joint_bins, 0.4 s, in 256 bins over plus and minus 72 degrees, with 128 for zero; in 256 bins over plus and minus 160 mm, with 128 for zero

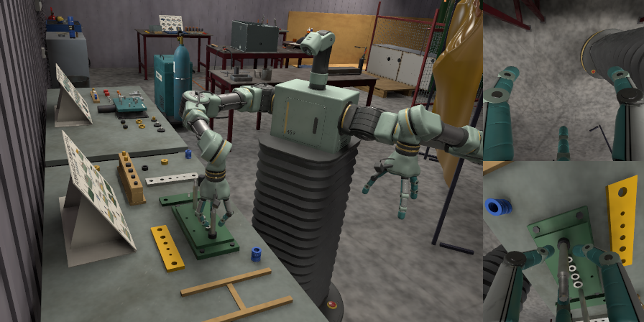R joints 95 13 -103 75 -111 97 -70, 559 -44 96, -2 -2 -100, 21 -98 1, 34, tips 0 -25 147, 22 12 147, -22 13 147. L joints 123 86 -99 132 -122 134 -92, 290 403 228, 0 0 -100, 0 -100 0, 142, tips 0 82 147, 71 -41 147, -71 -41 147. Torso joints 381. Base. Camera 1349 572 753, -76 -51 -41, -58 81 7

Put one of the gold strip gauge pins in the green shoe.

142 133 131 131 132 142 121 62 128 128 128 128 128 128 128 128 128 128 128 128 128 128 128 128 255 128 128 128 128 128 128 128 128 128 128 128 128 128
